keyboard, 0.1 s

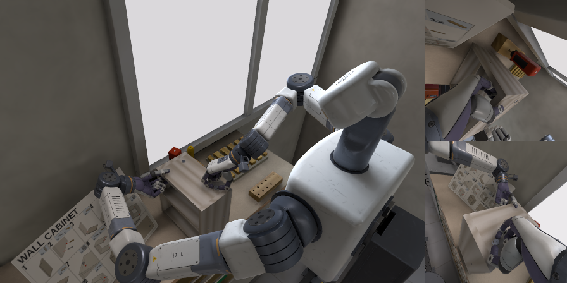R 39 774 675, -3 99 -16, -98 0 21, 8, tips 18 30 106, 19 62 108, 6 45 63, -11 43 56, -22 42 51. L -140 782 748, 87 -20 45, -13 -98 -17, 11, tips 16 -33 124, 24 -59 126, 7 -58 125, -10 -43 56, -22 -41 51. Base. Camera 1031, 2 64 77, 100 -4 0

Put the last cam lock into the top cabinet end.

R> r5 z2 index 0 1 0 L> x11
